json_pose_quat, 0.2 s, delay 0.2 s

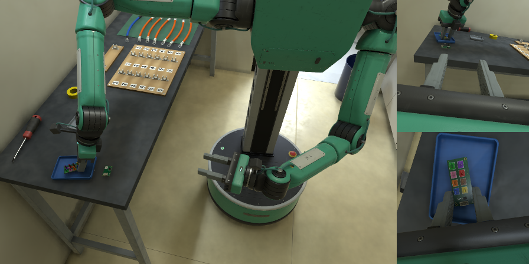R 495 -685 874, 16 -38 -91, -92 -40 0, 29. L 513 -275 960, -21 -98 0, -98 21 0, 46. Camera 1005 -245 1679, -65 -7 -76, -10 99 0
{"right": {"position": [0.495, -0.685, 0.874], "rotation": [0.117, 0.818, -0.535, 0.176], "gripper": 0.029}, "left": {"position": [0.513, -0.275, 0.960], "rotation": [0.550, 0.446, -0.549, 0.443], "gripper": 0.046}}

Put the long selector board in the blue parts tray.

{"right": {"position": [0.494, -0.685, 0.872], "gripper": 0.024}, "left": {"position": [0.512, -0.275, 0.960]}}
